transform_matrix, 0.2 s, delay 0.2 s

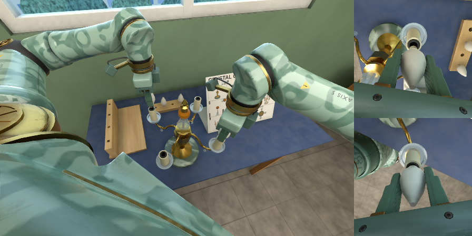R 369 41 286, 1 1 -100, 100 -1 1, 33. L 341 313 302, 1 -2 -100, 77 64 -1, 33. Base. Head 34 52. Camera 114 43 628, 51 35 -79, 56 -83 0
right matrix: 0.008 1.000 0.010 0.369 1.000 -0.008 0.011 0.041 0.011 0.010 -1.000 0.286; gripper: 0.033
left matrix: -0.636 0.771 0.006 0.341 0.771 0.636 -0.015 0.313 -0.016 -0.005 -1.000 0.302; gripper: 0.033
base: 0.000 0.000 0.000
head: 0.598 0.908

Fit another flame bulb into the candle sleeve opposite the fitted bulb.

right matrix: 0.008 1.000 0.010 0.369 1.000 -0.008 0.011 0.041 0.012 0.010 -1.000 0.286; gripper: 0.000
left matrix: -0.636 0.772 0.000 0.340 0.772 0.636 -0.022 0.316 -0.017 -0.014 -1.000 0.299; gripper: 0.023
